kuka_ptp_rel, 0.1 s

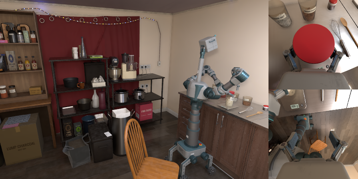R joints -5 134 42 122 -38 87 -129, 306 -232 297, 0 0 -100, 0 -100 0, 96. L joints 130 4 -115 119 -122 65 -65, 470 -90 156, 76 -20 -62, -26 -97 0, 85. Torso joints 343. Base. Camera -1380 -1550 821, 32 90 -28, 94 -34 0

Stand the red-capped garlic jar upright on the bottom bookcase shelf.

L: PTP_REL {A1 0.33, A2 0.14, A3 0.27, A4 -0.15, A5 0.55, A6 -0.10, A7 -0.47}
L: GRIP(75.6)
